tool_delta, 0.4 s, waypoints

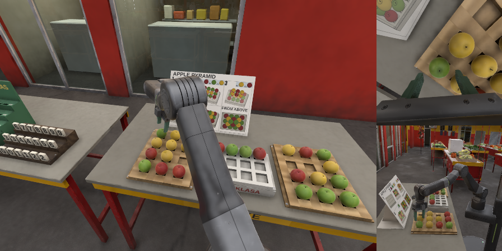R -136 555 759, -17 98 3, 54 12 -83, 67. Base. Camera 626, 0 59 81, 100 0 0

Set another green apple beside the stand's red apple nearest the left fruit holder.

R500500553497504499500 B500500500
